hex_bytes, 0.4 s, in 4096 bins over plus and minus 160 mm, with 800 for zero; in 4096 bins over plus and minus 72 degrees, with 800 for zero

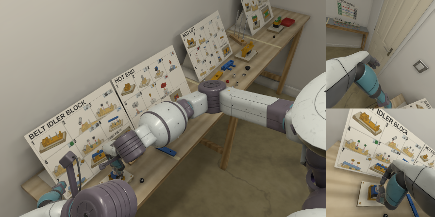R -185 929 717, 0 100 -1, -52 0 85, 0, tips 23 43 132, 27 72 135, 9 55 86. L -286 593 348, -42 61 67, 74 -19 64, 119, tips 21 14 152, 30 -130 154, 6 -130 154. Base. Camera 1017, 0 65 76, 100 0 0

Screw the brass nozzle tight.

7FA803809800800800F2880C7E680D7FD82F800800807842800800800800800800000800800800800800800800800800800800800
